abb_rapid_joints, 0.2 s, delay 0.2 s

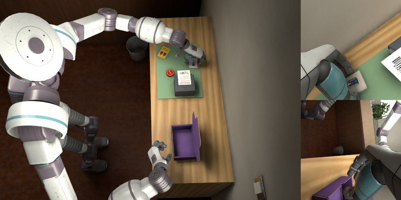R joints 32 49 -12 114 98 -79 -111, 578 -232 942, 52 39 -76, -60 80 0, 31, tips 22 33 153, 30 84 155, 6 84 154. L joints 54 50 -40 90 44 -57 23, 788 377 831, 0 0 -100, -100 8 0, 53, tips 22 -19 153, 30 -92 155, 6 -93 154. Torso joints 503. Base. Camera 537 -596 2393, -2 42 -91, 100 -2 -3
T_ROB_R: MoveAbsJ [31.9,48.8,-11.7,113.9,97.7,-78.9,-111.3], vmax, fine, tool0;
T_ROB_R: g_MoveTo 30.7;
T_ROB_R: Set_thumb [21.6,32.7,153.1];
T_ROB_R: Set_index [29.8,83.8,154.6];
T_ROB_R: Set_middle [6.1,83.7,154.4];
T_ROB_L: MoveAbsJ [54.2,49.6,-39.5,89.7,43.9,-57.0,23.2], vmax, fine, tool0;
T_ROB_L: g_MoveTo 53.3;
T_ROB_L: Set_thumb [21.5,-19.1,153.4];
T_ROB_L: Set_index [29.9,-92.5,154.6];
T_ROB_L: Set_middle [5.5,-93.0,154.4];
Set_torso [503.4];
Set_base [0.0,0.0,0.0];

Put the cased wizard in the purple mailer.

T_ROB_R: MoveAbsJ [31.9,48.8,-11.6,114.0,97.7,-78.8,-111.4], vmax, fine, tool0;
T_ROB_R: g_MoveTo 30.3;
T_ROB_R: Set_thumb [21.7,32.1,153.2];
T_ROB_R: Set_index [29.7,83.8,154.6];
T_ROB_R: Set_middle [5.4,84.1,155.0];
T_ROB_L: MoveAbsJ [55.0,50.3,-39.0,91.1,44.6,-58.8,23.4], vmax, fine, tool0;
T_ROB_L: g_MoveTo 38.8;
T_ROB_L: Set_thumb [22.4,-31.5,152.2];
T_ROB_L: Set_index [29.8,-83.9,153.5];
T_ROB_L: Set_middle [5.6,-88.4,153.4];
Set_base [0.0,-0.1,0.0];
